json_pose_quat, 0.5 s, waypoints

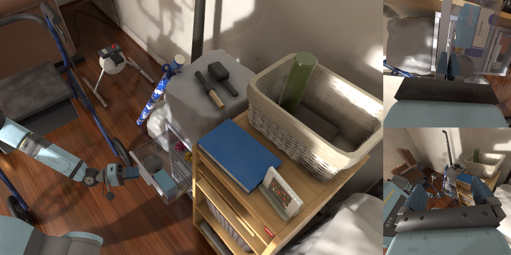R 596 -93 921, -5 100 -7, 100 4 -7, 94. L 333 490 194, 96 27 -6, -6 -2 -100, 6. Camera 626 -12 1190, -8 60 -79, 99 13 -1
{"right": {"position": [0.596, -0.093, 0.921], "rotation": [0.509, -0.523, -0.511, -0.453], "gripper": 0.094}, "left": {"position": [0.333, 0.490, 0.194], "rotation": [0.543, -0.581, 0.439, -0.418], "gripper": 0.006}}

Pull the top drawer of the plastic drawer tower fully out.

{"right": {"position": [0.595, -0.094, 0.921]}, "left": {"position": [0.285, 0.439, 0.196], "rotation": [0.543, -0.581, 0.442, -0.415], "gripper": 0.000}}
